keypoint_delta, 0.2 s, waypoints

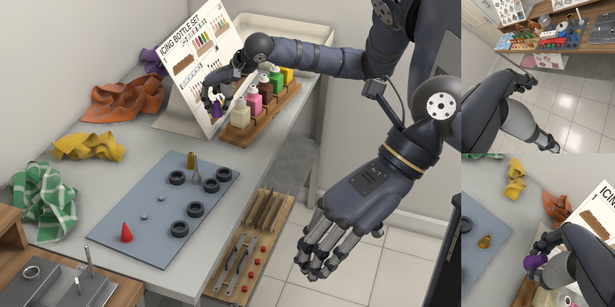R -36 847 1280, -1 100 0, -92 -1 40, 15, tips 15 32 124, 24 62 125, 6 62 125, -10 42 56, -22 41 52. L 144 561 523, 0 100 0, 90 0 44, 96, tips 15 12 123, 21 -106 124, 4 -106 125, -13 -107 122, -28 -104 102. Camera 997, 0 62 79, 100 0 0

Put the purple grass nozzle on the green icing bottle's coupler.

R529490543488500507513500495t501511497i499493498m500494497r500499500l501499501 L500500500499500501501499498
